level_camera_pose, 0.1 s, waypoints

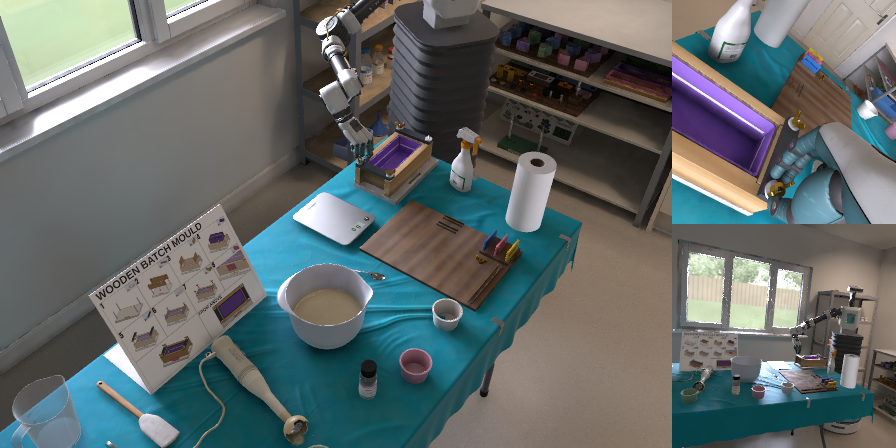R 83 1312 1786, 1 100 0, 78 0 -63, 15, tips 14 31 125, 24 61 125, 6 63 126, -10 40 66, -22 39 59. Base. Camera 1434, 0 67 74, 100 0 0
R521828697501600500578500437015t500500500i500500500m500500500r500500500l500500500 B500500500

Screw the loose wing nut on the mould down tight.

R521828696500600500554500416000t503503500m499494498
